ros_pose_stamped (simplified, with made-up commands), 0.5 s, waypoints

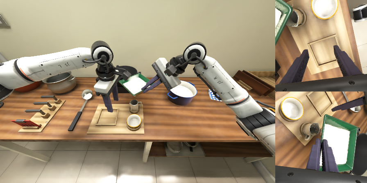R 515 -38 176, 21 57 -79, 67 50 54, 6. L 462 126 124, 2 4 -100, -98 20 -1, 65. Base. Head 0 42. Camera 154 0 489, 74 0 -67, 0 -100 0
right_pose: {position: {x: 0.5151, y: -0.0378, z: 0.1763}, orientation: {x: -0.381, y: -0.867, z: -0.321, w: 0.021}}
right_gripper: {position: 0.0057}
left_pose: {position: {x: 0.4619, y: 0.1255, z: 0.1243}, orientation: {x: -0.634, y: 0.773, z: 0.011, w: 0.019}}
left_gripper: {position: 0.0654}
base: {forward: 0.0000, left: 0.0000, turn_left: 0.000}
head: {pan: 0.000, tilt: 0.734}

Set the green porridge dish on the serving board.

right_pose: {position: {x: 0.4931, y: 0.0332, z: 0.1764}, orientation: {x: -0.221, y: -0.917, z: -0.323, w: 0.073}}
right_gripper: {position: 0.0004}
left_pose: {position: {x: 0.3930, y: 0.2838, z: 0.1137}, orientation: {x: -0.633, y: 0.774, z: 0.017, w: 0.018}}
